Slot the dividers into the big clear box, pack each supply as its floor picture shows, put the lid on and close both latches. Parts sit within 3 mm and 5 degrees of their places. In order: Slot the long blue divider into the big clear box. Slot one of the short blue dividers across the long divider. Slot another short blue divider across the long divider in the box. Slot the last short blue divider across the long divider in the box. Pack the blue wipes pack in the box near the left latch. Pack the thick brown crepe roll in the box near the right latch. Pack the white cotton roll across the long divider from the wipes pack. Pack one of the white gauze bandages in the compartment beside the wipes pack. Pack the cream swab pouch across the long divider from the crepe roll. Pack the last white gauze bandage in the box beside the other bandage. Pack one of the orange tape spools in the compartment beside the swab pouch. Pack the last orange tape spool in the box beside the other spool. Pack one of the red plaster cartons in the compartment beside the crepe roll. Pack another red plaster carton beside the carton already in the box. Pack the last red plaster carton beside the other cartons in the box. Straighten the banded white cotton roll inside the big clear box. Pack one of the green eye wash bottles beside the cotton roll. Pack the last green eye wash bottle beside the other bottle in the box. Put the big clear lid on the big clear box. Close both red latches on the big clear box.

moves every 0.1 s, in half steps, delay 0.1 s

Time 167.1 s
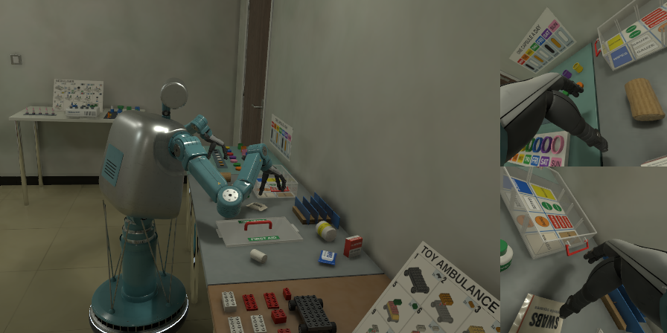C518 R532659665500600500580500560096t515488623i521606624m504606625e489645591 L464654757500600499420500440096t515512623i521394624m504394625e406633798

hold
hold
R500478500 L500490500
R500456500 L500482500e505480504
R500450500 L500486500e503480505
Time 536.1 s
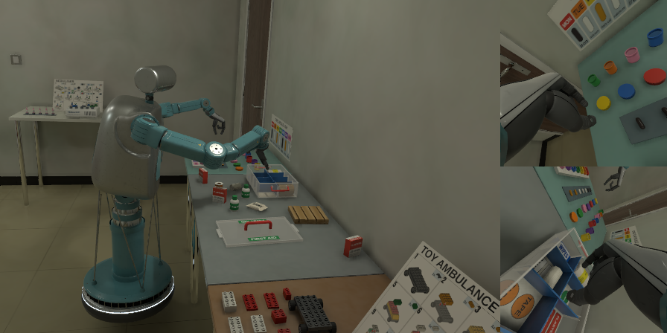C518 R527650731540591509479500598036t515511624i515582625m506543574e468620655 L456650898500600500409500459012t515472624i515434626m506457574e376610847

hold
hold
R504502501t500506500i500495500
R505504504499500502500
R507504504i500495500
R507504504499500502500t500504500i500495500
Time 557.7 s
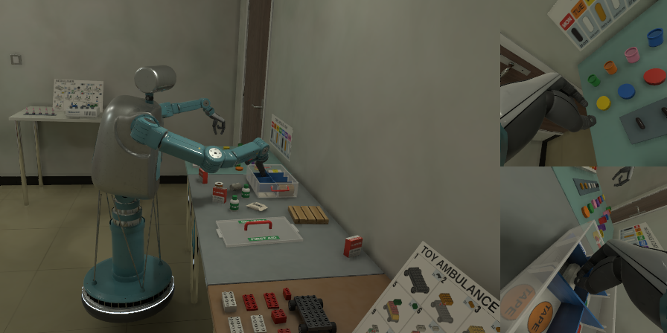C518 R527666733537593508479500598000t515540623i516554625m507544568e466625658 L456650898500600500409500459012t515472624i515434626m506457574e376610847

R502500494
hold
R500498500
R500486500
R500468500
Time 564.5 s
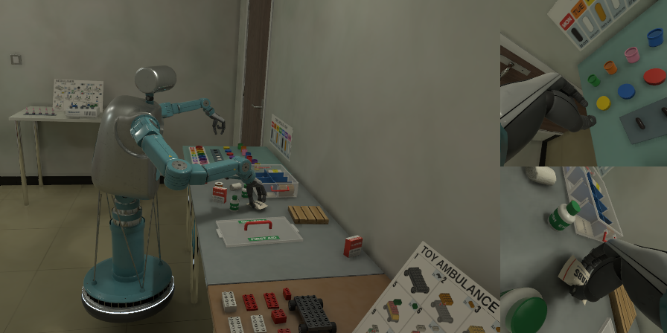C518 R518668657517598487554502584035t515522624i521572625m504573625e440623599 L456650898500600500409500459012t515472624i515434626m506457574e376610847

R508436528491470503500
R512440540489468503500t500500501
R515446549489466503500
R516454558489466503500
R519462563489466503500
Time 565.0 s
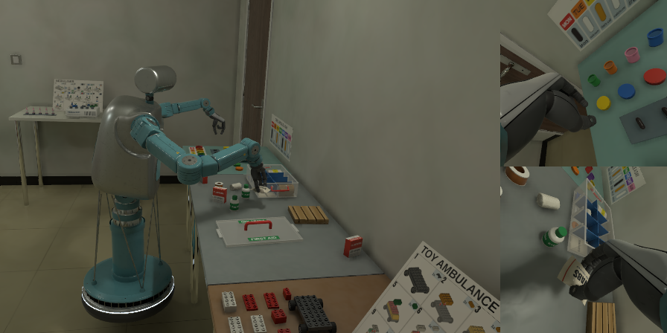C518 R521654667519597483529511595036t515521625i521572625m504572625e452620610 L456650898500600500409500459012t515472624i515434626m506457574e376610847

R520470566489466503500m500498500
R521478568489468503500
R521484570489468503500
R520490572489466503500
R520496572489466501500
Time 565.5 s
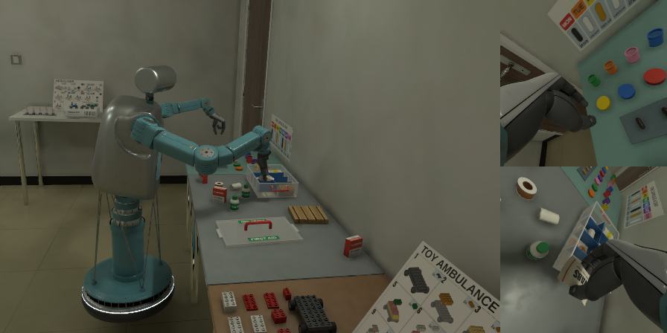C518 R526649686523595479498522598036t515521625i521571625m504571625e465615631 L456650898500600500409500459012t515472624i515434626m506457574e376610847

R519504563489470501500
R514514545491478501500
R508516526496486501500
hold
R501502503
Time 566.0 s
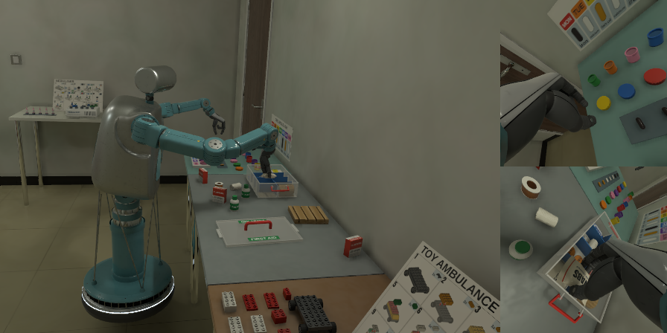C518 R530651696526594478480527594036t515521625i521571625m504571625e469613645 L456650898500600500409500459012t515472624i515434626m506457574e376610847

hold
R500500500500500500500
R500508500
R500520500
R500528500
R498526499
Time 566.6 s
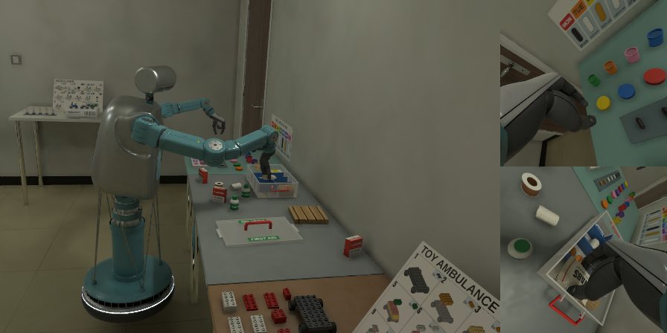C518 R530655696526594478480527594036t515521625i521571625m504571625e469614645 L456650898500600500409500459012t515472624i515434626m506457574e376610847

R500516500
R501508498
R500502500
hold
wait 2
Rt500499500i500502501m500502501
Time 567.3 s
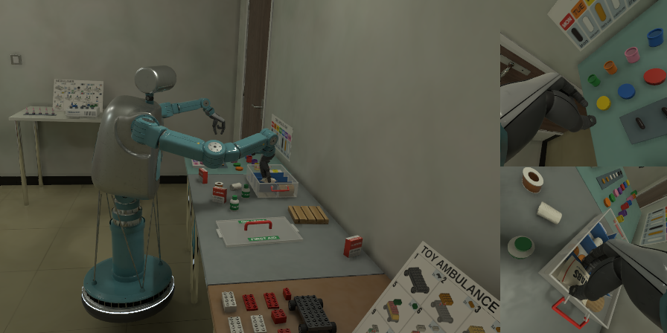C518 R530657696526594478480527594036t515521625i521571625m504571625e468616645 L456650898500600500409500459012t515472624i515434626m506457574e376610847

Rt500495500i500506501m500507501
Rt500492499i500509500m500510500
Rt500493500i500508500m500508500
Rt500495500
hold
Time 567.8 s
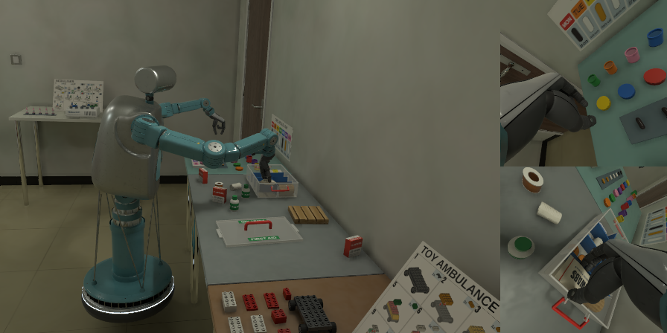C518 R530657696526594478480527594054t515512625i521582626m504581626e468616645 L456650898500600500409500459012t515472624i515434626m506457574e376610847

Rt500499500
R500498500
R500484500e501486496
R500468500
R500458500
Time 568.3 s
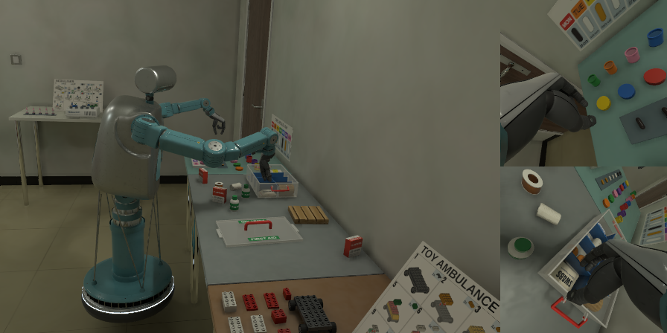C518 R530652696526594478480527594055t515511625i521582626m504582626e469613644 L456650898500600500409500459012t515472624i515434626m506457574e376610847

R500456500
R500470500
hold
hold
hold
R500502500503514499500t501505500i500495500m500494500
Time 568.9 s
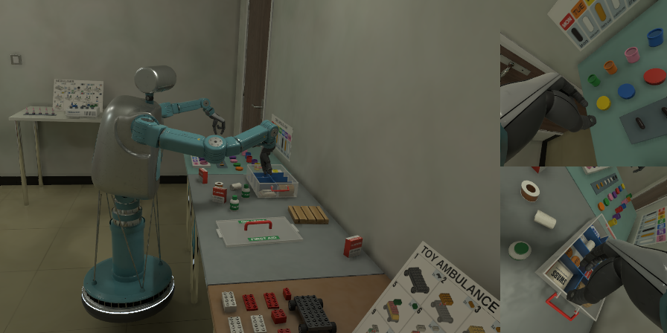C518 R530647696526594478480527594055t515511625i521582626m504582626e469610645 L456650898500600500409500459012t515472624i515434626m506457574e376610847

R499504502503530497500t501511500i500490500m500489500
R499504502506538496500t500512500i500488500m500487500
R500504500506538496500t500511500i500487500m500487500
R500506500506538496500t500511500i500487500m500487500
R500506500506538496500t500511500m500494500
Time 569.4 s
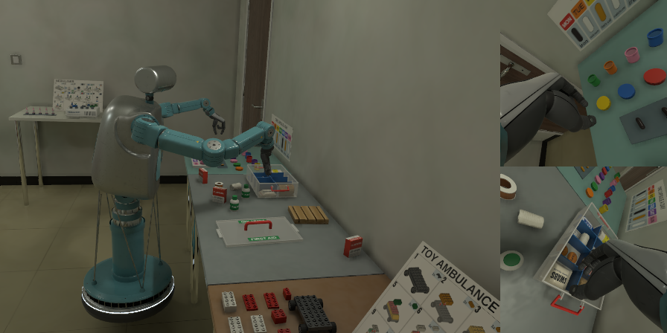C518 R529649696521594475512523597024t515526625i521565626m504564626e468614639 L456650898500600500409500459012t515472624i515434626m506457574e376610847

R500504500506538496500t500505499i500493499m500494499
R500504500506538496500t500505499
R502504501506538496500t500502499i500497499m500498499
R502504501506536496500t500506498i500496499m500498499
R500506500506536496500t500502500i500500501m500499500e497502491
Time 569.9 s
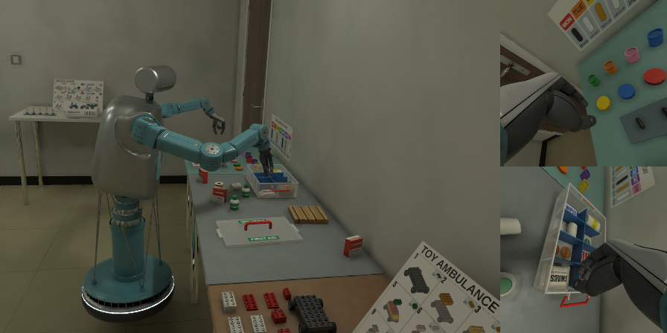C518 R529649696517595473542518589010t515534624i521558625m504559625e466617636 L456650898500600500409500459012t515472624i515434626m506457574e376610847

R500506500506538496500t500502500i500499500
R500504500506538496500t500498501i500501500
R500504500505538497500t500500501i500499499
R500504500505538497500i500501500m500501500
R500504500506538496500
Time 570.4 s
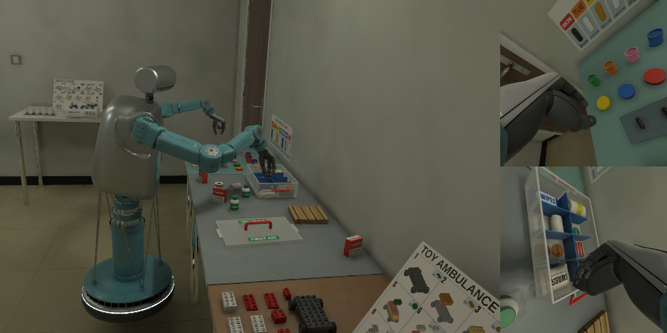C518 R529651696510596473571512570007t515535624i521557625m504558625e466618636 L456650898500600500409500459012t515472624i515434626m506457574e376610847

R500506500506538496500
R500506500506538496500
R500504500504536495500
R500504500503536497500
R500504500505538497500
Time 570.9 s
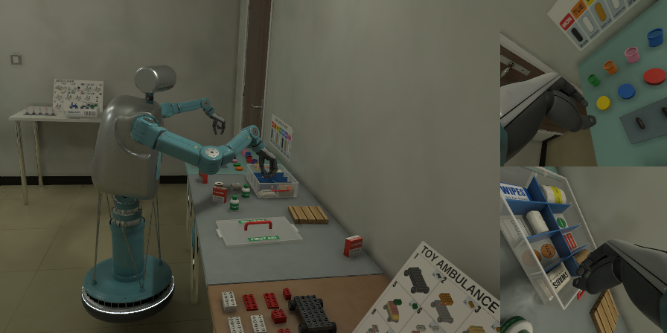C518 R529652696505597475591506542007t515536625i521558625m504559625e466620639 L456650898500600500409500459012t515472624i515434626m506457574e376610847

R500506500506538496500
R500506500506538496500
R501504498506538496500
R502504501506538496500
R500504500503534497500
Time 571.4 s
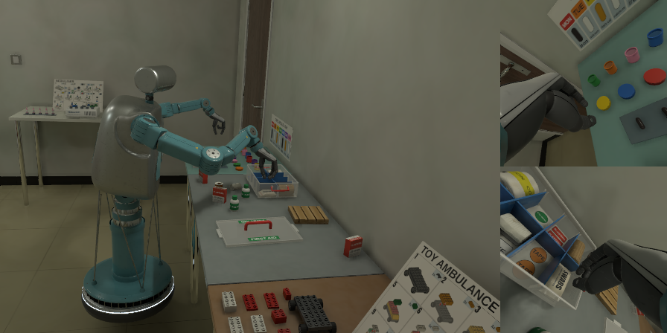C518 R529653696500598480600501504007t515536625i521558625m504559625e466623644 L456650898500600500409500459012t515472624i515434626m506457574e376610847

R500502500503522499500
R501500498501508498500
R500500500
hold
hold
